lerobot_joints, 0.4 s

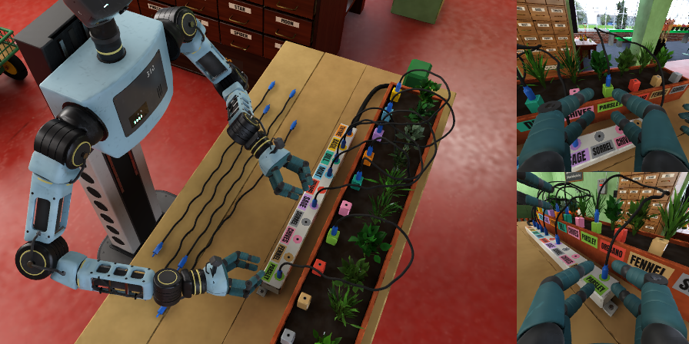R joints -6 44 -11 104 110 -26 12, 532 -205 89, 72 66 -21, 69 -72 9, 23, tips 18 -19 131, 19 20 131, -19 20 131, -19 -20 131. L joints 22 21 -46 118 -13 -56 135, 555 15 180, 91 -31 -28, -31 -95 2, 23, tips 18 20 131, 19 -20 131, -19 -19 131, -19 20 131. Torso joints 667. Base. Camera 763 -657 1202, -26 53 -81, 90 44 0
{"right_j1.pos": -5.7, "right_j2.pos": 43.9, "right_j3.pos": -11.0, "right_j4.pos": 103.8, "right_j5.pos": 110.4, "right_j6.pos": -26.5, "right_j7.pos": 12.3, "right_grip.pos": 20, "right_thumb_x.pos": 18.2, "right_thumb_y.pos": -19.3, "right_thumb_z.pos": 131.1, "right_index_x.pos": 18.6, "right_index_y.pos": 19.6, "right_index_z.pos": 130.9, "right_middle_x.pos": -18.6, "right_middle_y.pos": 19.5, "right_middle_z.pos": 130.8, "right_ring_x.pos": -18.6, "right_ring_y.pos": -19.9, "right_ring_z.pos": 130.9, "left_j1.pos": 21.7, "left_j2.pos": 21.2, "left_j3.pos": -46.4, "left_j4.pos": 117.9, "left_j5.pos": -13.4, "left_j6.pos": -55.7, "left_j7.pos": 134.9, "left_grip.pos": 21, "left_thumb_x.pos": 18.2, "left_thumb_y.pos": 19.7, "left_thumb_z.pos": 130.9, "left_index_x.pos": 18.6, "left_index_y.pos": -19.9, "left_index_z.pos": 131.0, "left_middle_x.pos": -18.6, "left_middle_y.pos": -19.4, "left_middle_z.pos": 131.0, "left_ring_x.pos": -18.6, "left_ring_y.pos": 19.7, "left_ring_z.pos": 131.0, "t1.pos": 666.9, "forward.pos": 0.0, "left.pos": 0.0, "turn_left.pos": 0.0}

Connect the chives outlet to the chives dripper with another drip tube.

{"right_j1.pos": -2.6, "right_j2.pos": 62.4, "right_j3.pos": -12.9, "right_j4.pos": 109.1, "right_j5.pos": 108.4, "right_j6.pos": -34.7, "right_j7.pos": 29.3, "right_grip.pos": 20, "right_thumb_x.pos": 18.2, "right_thumb_y.pos": -19.7, "right_thumb_z.pos": 131.1, "right_index_x.pos": 18.6, "right_index_y.pos": 20.0, "right_index_z.pos": 130.7, "right_middle_x.pos": -18.6, "right_middle_y.pos": 20.3, "right_middle_z.pos": 131.2, "right_ring_x.pos": -18.6, "right_ring_y.pos": -19.9, "right_ring_z.pos": 130.8, "left_j1.pos": 22.9, "left_j2.pos": 24.2, "left_j3.pos": -41.8, "left_j4.pos": 128.5, "left_j5.pos": 3.0, "left_j6.pos": -82.1, "left_j7.pos": 129.7, "left_grip.pos": 21, "left_thumb_x.pos": 18.2, "left_thumb_y.pos": 20.2, "left_thumb_z.pos": 131.1, "left_index_x.pos": 18.6, "left_index_y.pos": -19.9, "left_index_z.pos": 130.9, "left_middle_x.pos": -18.6, "left_middle_y.pos": -19.6, "left_middle_z.pos": 130.8, "left_ring_x.pos": -18.6, "left_ring_y.pos": 19.8, "left_ring_z.pos": 130.9, "t1.pos": 667.3, "forward.pos": 0.0, "left.pos": 0.2, "turn_left.pos": 0.0}
